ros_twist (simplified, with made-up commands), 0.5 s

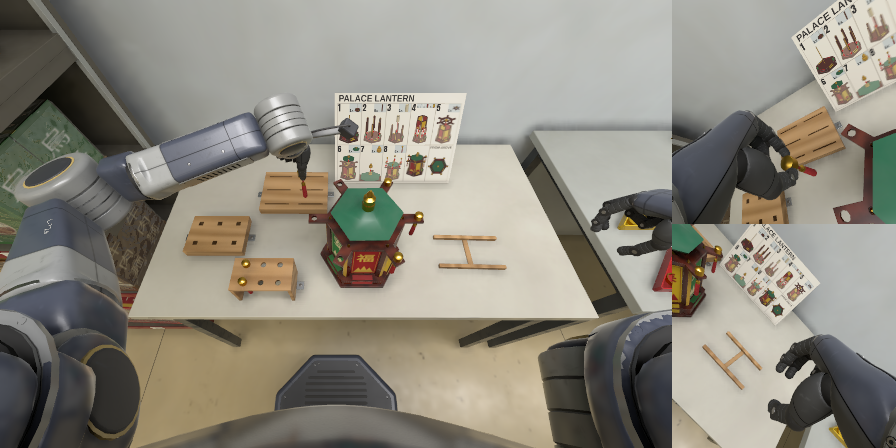R 343 -506 333, 0 0 -100, 97 25 0, 36, tips 14 21 124, 24 72 125, 6 72 125, -9 40 66, -21 39 60. L 539 78 303, 0 1 -100, -99 -16 0, 7, tips 16 -31 124, 15 -62 125, 7 -45 63, -10 -42 56, -22 -42 51. Base. Head 0 57. Camera 103 -1 754, 54 0 -84, 0 -100 0

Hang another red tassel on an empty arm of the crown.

right_twist: {linear: {x: 0.000, y: -0.001, z: 0.000}, angular: {x: 0.00, y: 0.00, z: 0.00}}
right_gripper: {position: 0.036}
right_thumb: {thumb_x: 0.000, thumb_y: 0.000, thumb_z: 0.000}
right_index: {index_x: 0.000, index_y: 0.000, index_z: 0.000}
right_middle: {middle_x: 0.000, middle_y: 0.000, middle_z: 0.000}
right_ring: {ring_x: 0.000, ring_y: 0.000, ring_z: 0.000}
right_little: {little_x: 0.000, little_y: 0.000, little_z: 0.000}
left_twist: {linear: {x: 0.080, y: -0.169, z: 0.032}, angular: {x: 0.00, y: 0.01, z: -0.31}}
left_gripper: {position: 0.000}
left_thumb: {thumb_x: 0.000, thumb_y: 0.000, thumb_z: 0.000}
left_index: {index_x: 0.000, index_y: 0.000, index_z: 0.000}
left_middle: {middle_x: 0.000, middle_y: 0.000, middle_z: 0.000}
left_ring: {ring_x: 0.000, ring_y: 0.000, ring_z: 0.000}
left_little: {little_x: 0.000, little_y: 0.000, little_z: 0.000}
cmd_vel: {linear: {x: 0.000, y: 0.000}, angular: {z: 0.000}}
head: {pan: 0.00, tilt: 0.00}
